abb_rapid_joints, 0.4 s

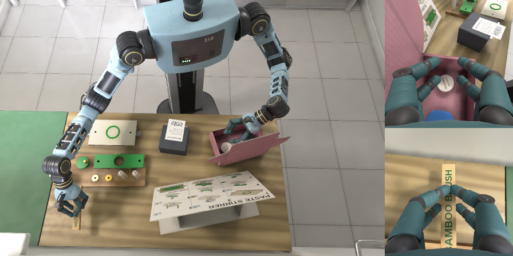R joints 7 42 28 79 44 -71 72, 503 -616 92, 59 -12 -80, -19 -98 1, 0, tips 19 -4 130, 19 9 130, -19 19 131, -19 -20 131. L joints 10 35 -20 119 79 -74 43, 408 56 135, 10 -81 -58, -99 -12 0, 27, tips 19 21 131, 19 -22 130, -19 -22 131, -19 22 131. Torso joints 688. Base. Camera 716 -211 1136, -36 12 -93, 30 96 0
T_ROB_R: MoveAbsJ [7.3,42.0,28.1,79.3,44.2,-70.9,71.6], vmax, fine, tool0;
T_ROB_R: g_MoveTo 0.0;
T_ROB_R: Set_thumb [18.6,-4.4,130.4];
T_ROB_R: Set_index [18.6,8.9,130.1];
T_ROB_R: Set_middle [-18.6,18.6,131.1];
T_ROB_R: Set_ring [-18.6,-20.1,131.3];
T_ROB_L: MoveAbsJ [9.8,34.6,-20.0,119.3,78.5,-73.7,43.0], vmax, fine, tool0;
T_ROB_L: g_MoveTo 27.0;
T_ROB_L: Set_thumb [18.6,21.3,130.7];
T_ROB_L: Set_index [18.6,-22.0,130.5];
T_ROB_L: Set_middle [-18.6,-21.8,130.5];
T_ROB_L: Set_ring [-18.6,21.6,130.8];
Set_torso [687.7];
Set_base [0.0,0.0,0.0];

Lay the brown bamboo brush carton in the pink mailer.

T_ROB_R: MoveAbsJ [6.4,41.2,28.0,82.2,44.1,-72.3,72.8], vmax, fine, tool0;
T_ROB_R: Set_thumb [18.6,-2.4,129.9];
T_ROB_R: Set_index [18.6,5.8,128.8];
T_ROB_R: Set_middle [-18.6,13.7,129.2];
T_ROB_R: Set_ring [-18.6,-15.0,130.1];
T_ROB_L: MoveAbsJ [9.1,34.8,-19.7,120.0,78.3,-73.3,43.5], vmax, fine, tool0;
T_ROB_L: g_MoveTo 23.6;
T_ROB_L: Set_thumb [18.6,19.6,131.1];
T_ROB_L: Set_index [18.6,-20.4,131.0];
T_ROB_L: Set_middle [-18.6,-20.3,131.0];
T_ROB_L: Set_ring [-18.6,20.0,131.0];
Set_base [-0.1,0.0,0.0];
